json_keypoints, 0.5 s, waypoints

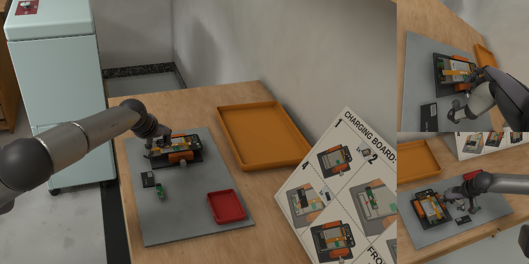R 513 -11 891, -1 -2 -100, 76 65 -2, 26, tips 13 12 91, 13 66 91, 5 36 62, -8 34 56. Base. Camera 383 -870 1574, 22 78 -58, 96 -27 1
{"arm": {"points": [514.0, -8.6, 1010.9, 495.3, -26.2, 891.4, 530.3, 3.5, 890.4], "thumb": [12.7, 12.4, 90.6], "index": [13.4, 65.5, 91.1], "middle": [5.4, 36.4, 62.4], "ring": [-8.3, 33.8, 55.5]}, "base": [0.0, 0.0, 0.000]}

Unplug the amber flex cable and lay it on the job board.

{"arm": {"points": [555.5, 32.8, 1010.1, 550.8, 10.4, 890.1, 560.4, 55.2, 890.1], "thumb": [12.6, 12.4, 90.6], "middle": [5.4, 36.4, 62.5], "ring": [-8.3, 33.8, 55.1]}, "base": [0.0, 0.1, 0.000]}
